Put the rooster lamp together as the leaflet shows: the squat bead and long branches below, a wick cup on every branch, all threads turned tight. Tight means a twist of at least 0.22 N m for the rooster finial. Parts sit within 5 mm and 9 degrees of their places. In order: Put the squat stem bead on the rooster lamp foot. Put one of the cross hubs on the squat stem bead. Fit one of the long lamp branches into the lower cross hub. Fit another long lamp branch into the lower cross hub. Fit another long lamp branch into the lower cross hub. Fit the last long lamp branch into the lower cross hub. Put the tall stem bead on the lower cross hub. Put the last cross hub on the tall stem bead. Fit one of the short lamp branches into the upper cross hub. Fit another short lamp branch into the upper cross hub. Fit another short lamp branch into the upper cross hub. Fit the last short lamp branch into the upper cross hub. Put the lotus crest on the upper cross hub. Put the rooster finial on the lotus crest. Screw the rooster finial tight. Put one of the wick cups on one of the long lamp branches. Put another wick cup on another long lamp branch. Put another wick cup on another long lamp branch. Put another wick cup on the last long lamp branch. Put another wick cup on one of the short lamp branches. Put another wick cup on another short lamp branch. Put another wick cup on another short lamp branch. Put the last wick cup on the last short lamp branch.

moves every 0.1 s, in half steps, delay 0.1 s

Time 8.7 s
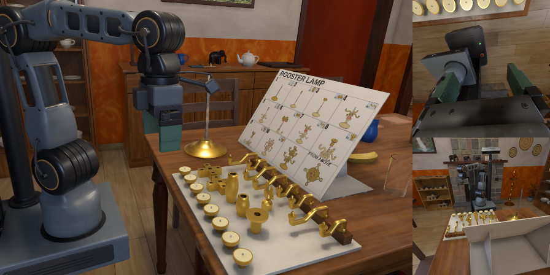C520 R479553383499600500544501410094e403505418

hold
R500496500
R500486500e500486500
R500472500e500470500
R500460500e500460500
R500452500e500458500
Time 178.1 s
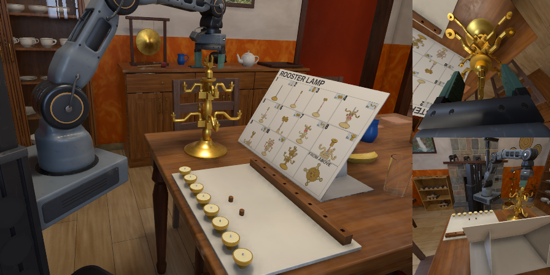C520 R504532515499600501404499527073e441481459

R500500500500392498500
R500500500500392500500
R500500500500392500500
R500500500500392498500
R500498500500392498500
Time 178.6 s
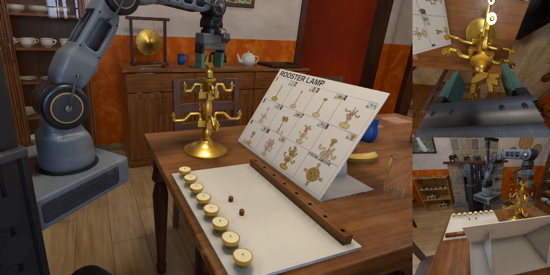C520 R504532515499600500428500431073e441481460

R500500500500392500500
R500500500500392500500
R500500500500392500500
R500500500500390500500
R500500500500390498500
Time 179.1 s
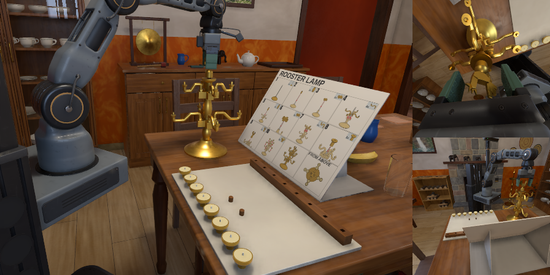C520 R504532515499600500533501405073e441481460

R500500500502392498500
R500500500500392500500
R500500500500392500500
R500500500500392498500
R500500500500392498500
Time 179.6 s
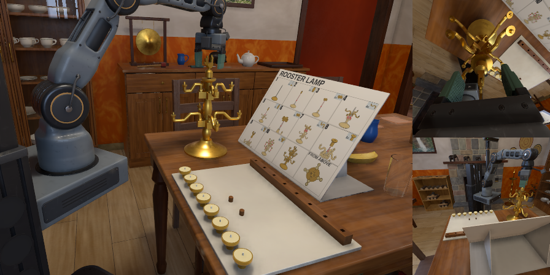C520 R504532515499600501598501480073e441481459

R500500500500392498500
R500500500500392500500
R500498500500392500500
R500500500500392498500
R500500500502392498500
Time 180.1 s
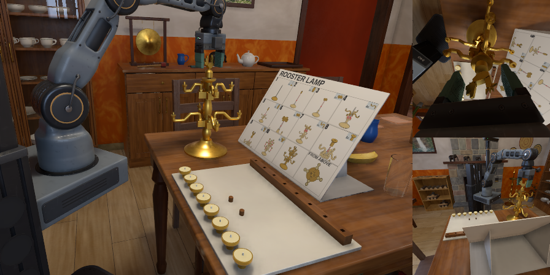C520 R504532515499600500574501567073e441481460

R500500500502392500500
R500500500500392498460
R500500500500392498460
R500500500500400498460
R500500500500438500500
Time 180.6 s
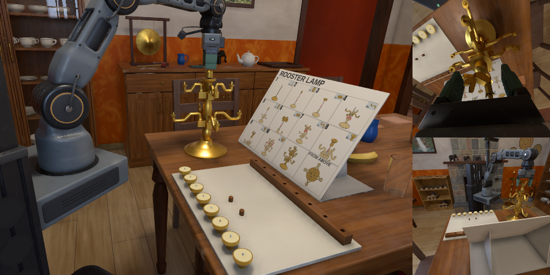C520 R504532515499600501480499598073e441481459

R500500500500478500460
R500500500500498500460
R500500500500502500468
hold
hold
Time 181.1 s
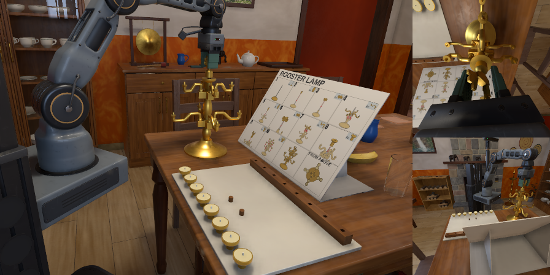C520 R504532515499600501454499589034e441481460

hold
hold
R500500500500500500490
R500500500500500500490
R500500500500500500488
